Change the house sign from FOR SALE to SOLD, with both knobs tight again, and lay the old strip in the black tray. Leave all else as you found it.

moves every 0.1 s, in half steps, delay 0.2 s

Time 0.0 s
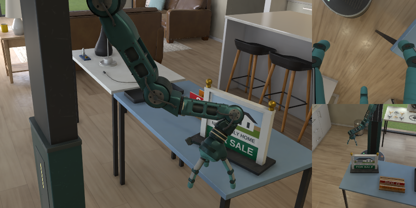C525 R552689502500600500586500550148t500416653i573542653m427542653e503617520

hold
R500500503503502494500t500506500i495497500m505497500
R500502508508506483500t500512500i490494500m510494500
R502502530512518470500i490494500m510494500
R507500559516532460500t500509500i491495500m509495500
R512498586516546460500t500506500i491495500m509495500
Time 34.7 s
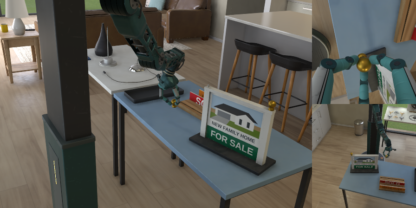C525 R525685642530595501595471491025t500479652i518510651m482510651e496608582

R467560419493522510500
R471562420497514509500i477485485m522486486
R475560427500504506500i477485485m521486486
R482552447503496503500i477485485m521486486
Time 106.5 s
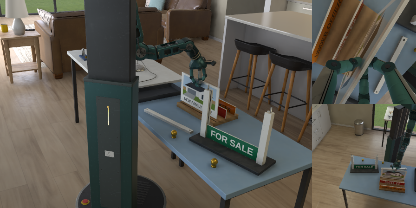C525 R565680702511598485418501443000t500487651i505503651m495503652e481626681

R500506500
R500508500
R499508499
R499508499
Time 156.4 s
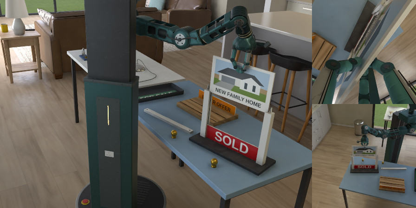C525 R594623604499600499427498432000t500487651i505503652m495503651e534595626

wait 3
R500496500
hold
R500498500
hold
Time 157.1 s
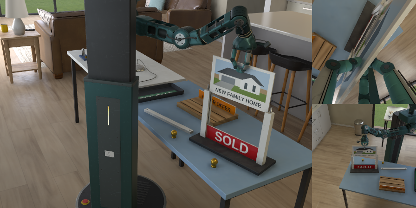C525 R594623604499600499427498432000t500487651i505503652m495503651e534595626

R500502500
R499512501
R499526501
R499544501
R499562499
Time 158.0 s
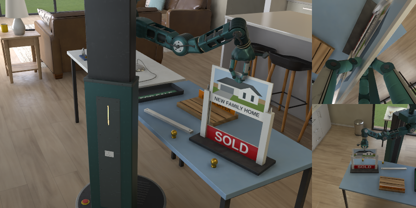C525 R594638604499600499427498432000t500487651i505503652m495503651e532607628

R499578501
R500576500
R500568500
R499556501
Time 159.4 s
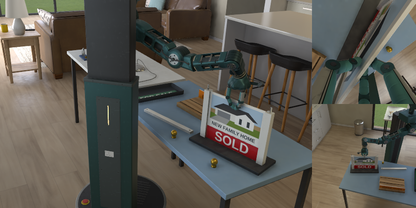C525 R594667604499600499427498432002t500486651i505503653m494503652e528619630

Rt500499499i501501499m499501499
Rt500494500i506503500m494503500
Rt500488501i515509499m489507500
Rt500488501i515509499m489506501
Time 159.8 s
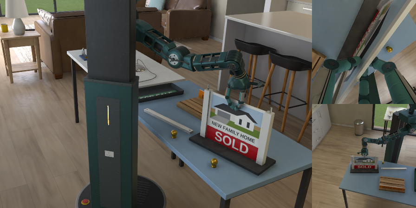C525 R594667604499600499427498432007t500483651i507504653m492505652e528619630

Rt500495501i509505500
Rt500501501
Rt500504501
Rt500504500m499501500
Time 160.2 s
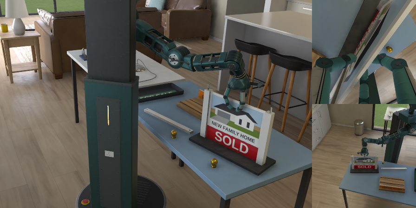C525 R594667604499600499427498432033t500472652i521512652m481511652e528619630

hold
hold
R500482500t500497500i502501500m497502500
R500460500t500491500i507504500m492505500
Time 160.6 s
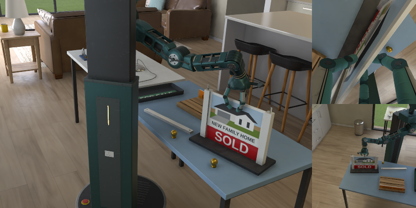C525 R594667604499600499427498432030t500476652i521512652m480511652e528619630

R500436500t500486500i512507500m488507500
R499424504t500483500i515509500m485509500
R502430524501500499500t500483500i516509500m484509500
R506450549
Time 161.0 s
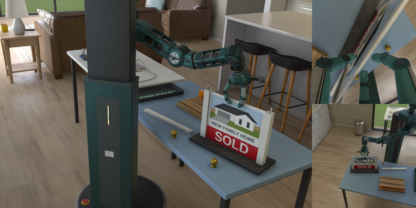C525 R594657604499600499427498432050t500466652i528516652m472516652e530615629

R502482579501500499500
R499508598501500499500
R490530604
R483540600
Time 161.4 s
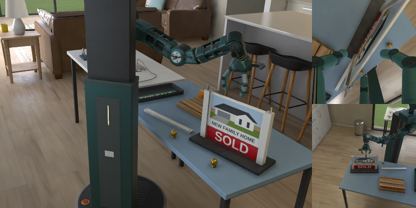C525 R595649616501600499427500432079t500452652i541524652m459524652e531622637

R472550594
R464554587
R457558583
R454558578
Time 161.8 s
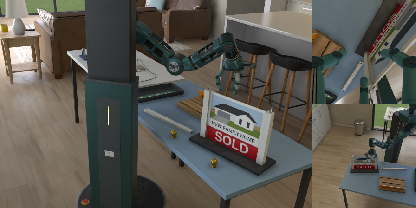C525 R591658637501600499427500432080t500452652i542524652m458524652e525638649

R448560572
R443560570
R437560564
R434560558
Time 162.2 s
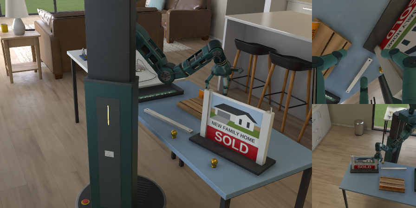C525 R580671653501600499427500432080t500452652i542524652m458524652e514652660

R428562553
R422560550
R419558545
R418558541501500501500
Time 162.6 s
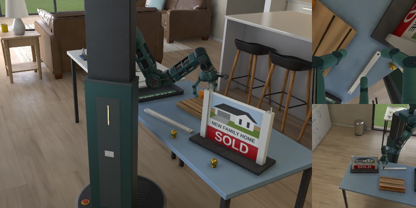C525 R566684666501600499427500432080t500452652i542524652m458524652e496663668

R416558536
R412558532
R410554528
R410552522
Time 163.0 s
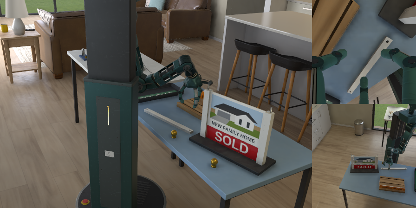C525 R548696674501600500427500432080t500452652i542524652m458524652e474669673

R411550518
R416548514
R434538509
R458524504
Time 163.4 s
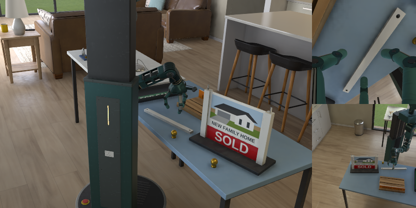C525 R529707679501600500427500432080t500452652i542524652m458524652e451669677

R480512501
R494506500
hold
hold
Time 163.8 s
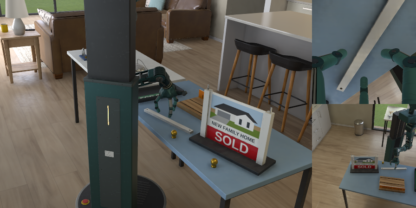C525 R521711680501600500427500432080t500452652i542524652m458524652e444667679

hold
hold
R501510499
R503524500500498503500
R501538501
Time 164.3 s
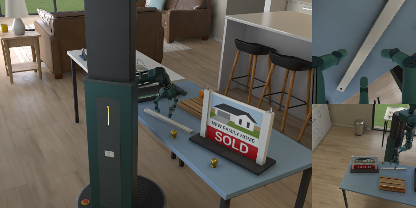C525 R521712680500600500427500432080t500452652i542524652m458524652e445667679

R501546501
R500542500
R499530499
R499514499
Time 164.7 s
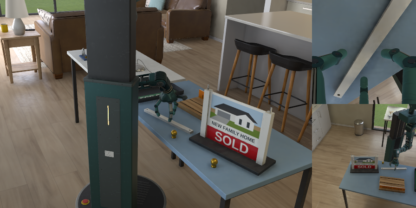C525 R522720680499600500428499431080t500452652i542524652m458524652e445667678

hold
hold
Rt500511500i490494500m508495500
Rt500522501i489493500m512493500
Rt500522500
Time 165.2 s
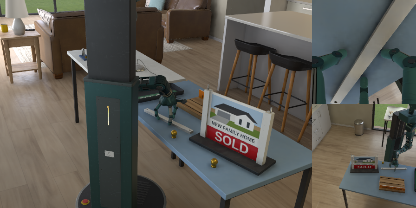C525 R522723680499600500428499431080t500452652i542524652m458524652e444667679

Rt500517500
Rm502499500
Rt500505500
Rt500506498i498499500m501499500
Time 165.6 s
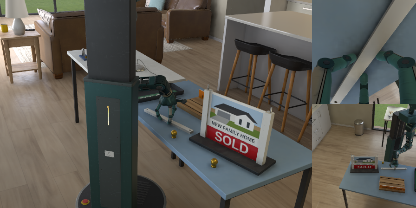C525 R522723680499600500428499431048t500475653i531518652m469518652e444667679

Rt500508497i497498500
Rt500510496i496498500m502499500
Rt500510496i495497500m503498500
Rt500511495i495497499m504498499
Rt500511495m505497499
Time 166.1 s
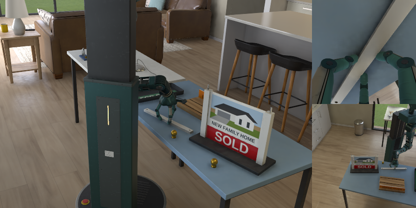C525 R522723680499600500428499431046t500478653i531518653m469518653e444667679

hold
hold
R501502501
hold
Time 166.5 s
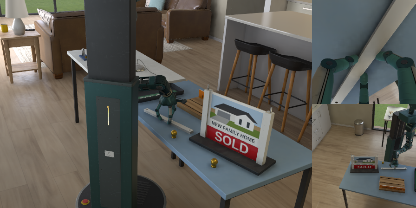C525 R522723680499600500428499431046t500478652i531518653m469518653e444667679

hold
hold
R500484500
R503466500
R514452500500498500500
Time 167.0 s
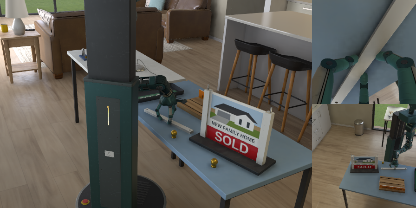C525 R522723680499600500428499431046t500478652i531518653m469518653e444667678

R528444499500496500500
R554438496500494503500
R576434492500494503500
R589432488501496501500
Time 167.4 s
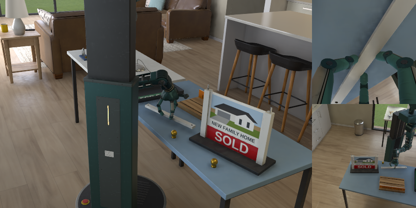C525 R526712680499600500429499430046t500478652i531518653m469518653e453669677

R590432483504498501500
R587430475
R585430471503502500500
R582430465503504497500
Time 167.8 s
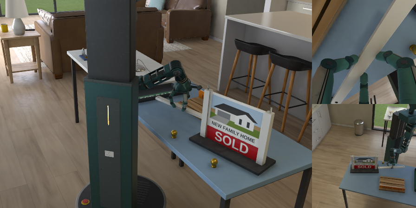C525 R544698677498600502431500428046t500478652i531518653m469518653e478669673

R581430461
R579430454501504499500
R575430450503504497500
R571430443503504497500
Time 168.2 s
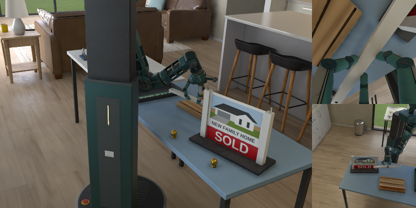C525 R562683669499600503429501429046t500478652i531518653m469518653e500662666

R565430440501504499500
R562430435501504499500
R559432432503504497500
R553434426500504497500
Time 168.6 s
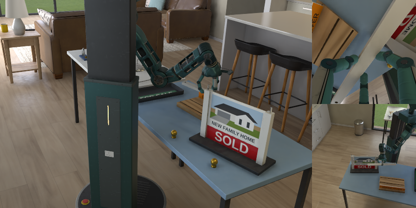C525 R576668656500600505427503432046t500478652i531518653m469518653e516650657

R547434421500504497500
R543436417500504497500
R539440413
R533442407499502499500
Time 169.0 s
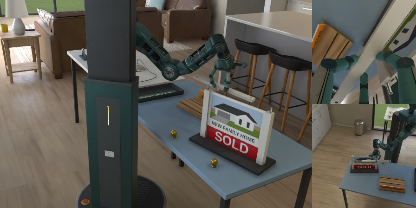C525 R587654640501600506425505434046t500478652i531518653m469518653e526635646

R527448402497500500500
R521460399494498500500
R514474401494498500500
R506498421493496502500
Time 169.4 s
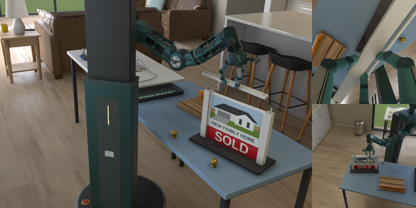C525 R594643620501600505425504434046t500478652i531518653m469518653e532617633

R501520446492494503500
R501528476
R501518493497498500500
R499512501
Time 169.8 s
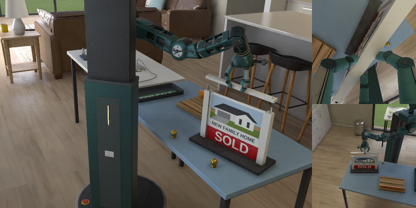C525 R595644605499600501427500431046t500478652i531518653m469518653e532608628

R499508501
hold
hold
hold
